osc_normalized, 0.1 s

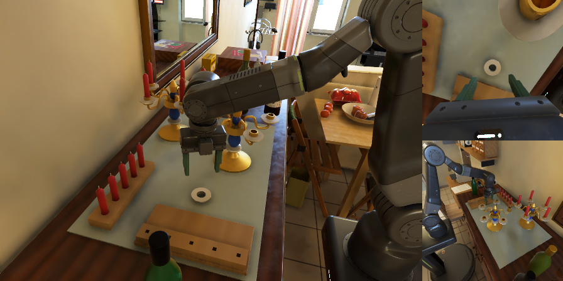R 550 -19 111, 0 0 -100, -89 -45 0, 72. Base. Camera 408 521 563, 18 -82 -54, -97 -25 4

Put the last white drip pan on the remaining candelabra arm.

[0.001, 0.000, -0.104, 0.000, 0.000, 0.000, -0.30, 0.000, 0.000, 0.000]
